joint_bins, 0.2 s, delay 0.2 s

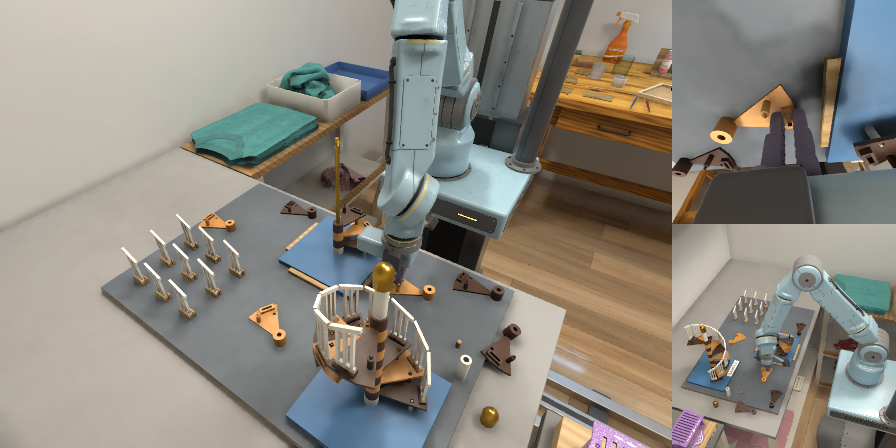R joints -4 38 11 122 -26 24 21, 475 94 29, 0 0 -100, 7 -100 0, 9. Torso joints 503. Base. Camera 939 286 566, -63 -45 -64, -57 82 -1

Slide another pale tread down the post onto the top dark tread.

128 121 129 129 128 135 126 0 128 128 128 128
